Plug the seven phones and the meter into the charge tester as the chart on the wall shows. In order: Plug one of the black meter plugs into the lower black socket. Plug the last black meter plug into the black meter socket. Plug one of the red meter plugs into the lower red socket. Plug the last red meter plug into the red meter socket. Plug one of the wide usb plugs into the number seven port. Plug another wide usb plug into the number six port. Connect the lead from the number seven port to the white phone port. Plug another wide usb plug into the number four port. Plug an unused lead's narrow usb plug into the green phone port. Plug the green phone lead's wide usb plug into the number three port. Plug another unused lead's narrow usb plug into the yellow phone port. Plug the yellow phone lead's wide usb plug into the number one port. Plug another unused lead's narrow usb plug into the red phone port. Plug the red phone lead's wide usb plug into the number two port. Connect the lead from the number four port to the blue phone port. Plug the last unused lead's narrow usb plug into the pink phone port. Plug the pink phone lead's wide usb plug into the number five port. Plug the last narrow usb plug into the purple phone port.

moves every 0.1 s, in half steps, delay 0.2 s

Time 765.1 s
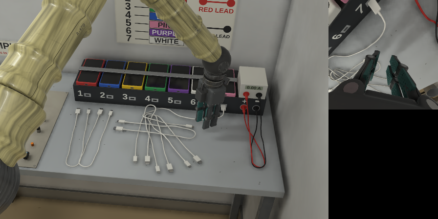C541 R541732506495600499535501406030e473582470

R451506445501580502500e458482505
R451506445500580500500
R451504445498580501500
R449504445498580501500
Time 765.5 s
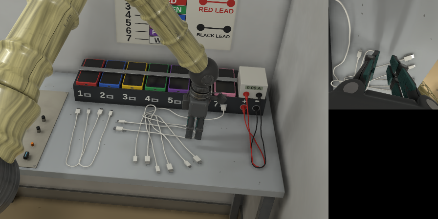C541 R530734494495600503475501403030e464578471

R449506445500582500500e464486503
R451506445501580502500e466488502
R456506449501572502500e472490501
R461506456498564501500e477492500
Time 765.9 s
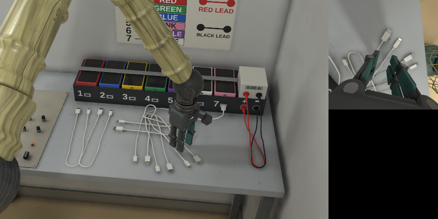C541 R520735482497600505424501435030e456575471

R471502469498546501500e484492501
R481502481500530500500e491496501
R492500491500514500500e496500500
R497500495
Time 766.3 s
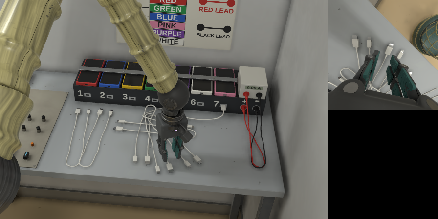C541 R512736473499600505404500472030e453573471

hold
hold
R501508502
R501520502500500500495
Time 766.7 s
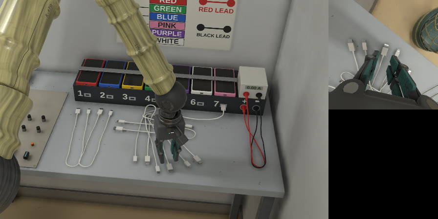C541 R512736473499600505403500476030e453573471

R503530501
R503532501
R500526500
R500516500
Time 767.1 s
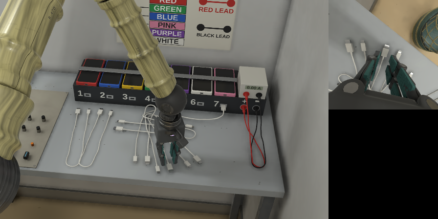C541 R512741473499600505403500476025e457577472

R500506500
R498502501500500500475
hold
hold
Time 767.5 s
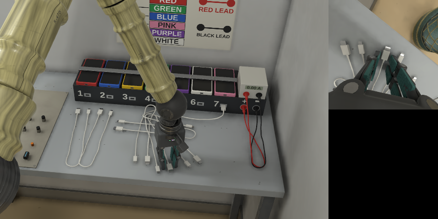C541 R512744473499600505403500476025e458578473

hold
hold
hold
R500494500500498500500e491498501
R498484501500496500500
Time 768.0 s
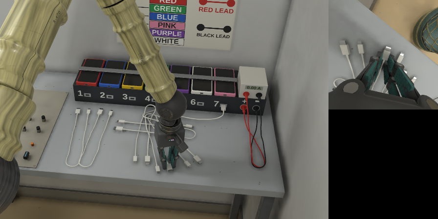C541 R512744473499600505403500476015e458578473

R503476508500484500500
R509472518500470500500
R517480532500450500500
R522488543499434498500e504506502
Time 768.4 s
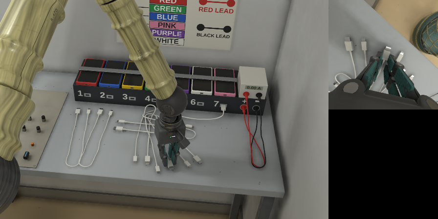C541 R513739475498600505407500464015e456576472

R526494550499424498500e508512505
R526496552500418500500e515512502
R528496551500418500500
R528496551500418500500
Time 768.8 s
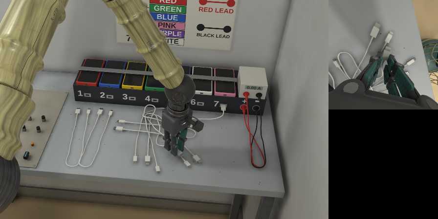C541 R518738485496600503440500420015e457578472

R528496551502418499500
R528496551502418499500e527510497
R528496551500418500500
R529498553499416498500
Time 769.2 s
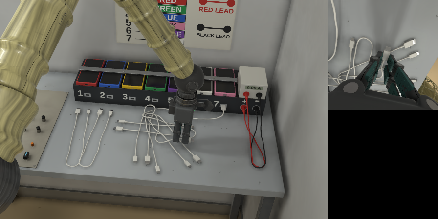C541 R525737496495600501497501400015e463579472

R529498553499418498500
R528496551500418500500
R528496551500416500500e535516495
R528498551500418500500e531518497
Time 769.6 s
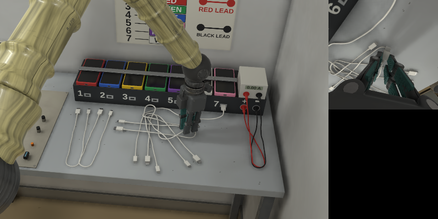C541 R531736507496600497557500418015e470583471

R528498551500418500500e533520496
R528496551500422500500e535520495
R523500544500434500500e528522496
R517502542502448499500
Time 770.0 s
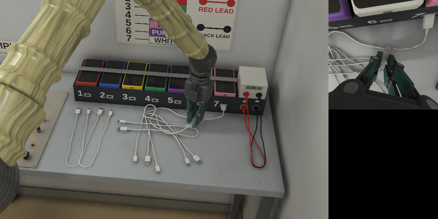C541 R537736519498600495594500466015e477588470

R511504529502470499500
R505502518502486499500
R500502507
R499500503500498500500
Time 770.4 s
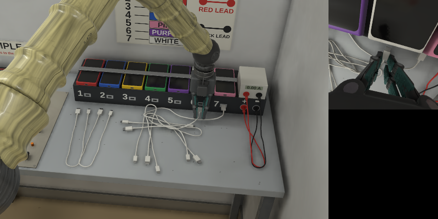C541 R540737525499600495600500492015e480591470

hold
hold
R500498504
R503494508498500501500
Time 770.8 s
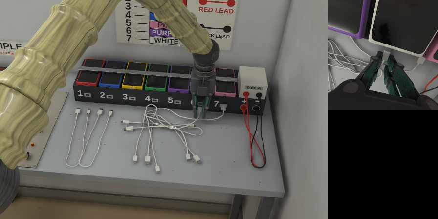C541 R540737525499600495600501493015e480592470

R503496508
R501498509
R500498512
R500498512
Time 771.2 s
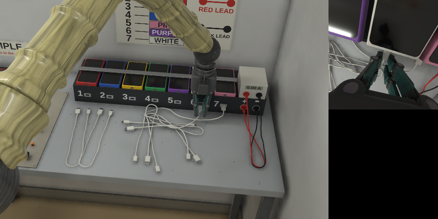C541 R540736527499600494600501493015e480593471

R499500513
R500500514
R499500517
R500500519
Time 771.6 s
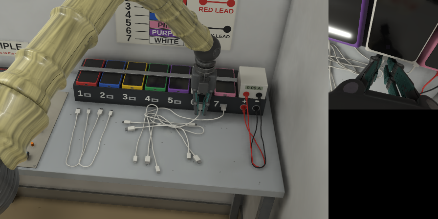C541 R541736529498600493600501493015e480595471

hold
hold
R499500503
R499500498
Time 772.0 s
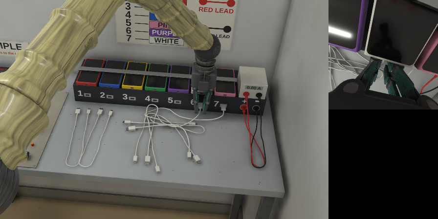C541 R541736530498600493600501493015e480595472

R498500497
hold
R498500497
hold
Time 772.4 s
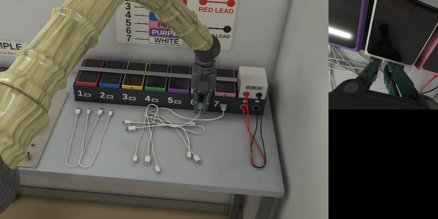C541 R541736530499600494600501493015e480594472

R498500497500500500512
R499500498
hold
hold
R500498500
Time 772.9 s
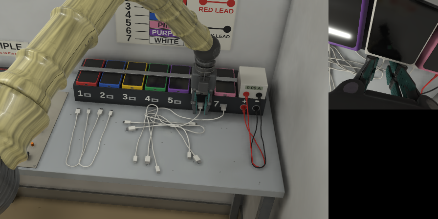C541 R541736530499600494600501493027e480594471

R499490498
R496480498500502500500
R491472494500516500500
R485470491500532500500
R476480484498554501500
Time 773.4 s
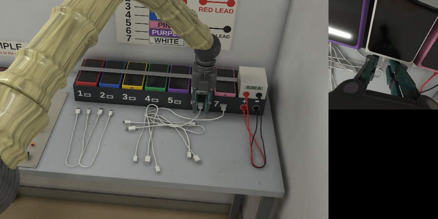C541 R540734529499600494600501490027e479591471

R469492481497574499503e451492516
R465500482497586499500e445498521
R463502483498590501500e451498516
R466504479498590501500e455498514
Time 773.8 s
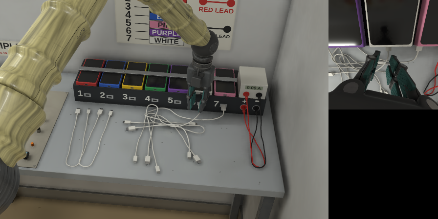C541 R535730526496600494585500448029e470588473

R464508480498590501500e456500513
R466516484501586502500e461504513
R469520484501578502500e467506511
R478518488498558501500
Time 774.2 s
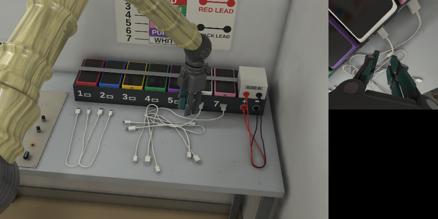C541 R527732522492600497533500406030e461588476

R486512492498536501500
R492506495500518500500
R496502498
hold
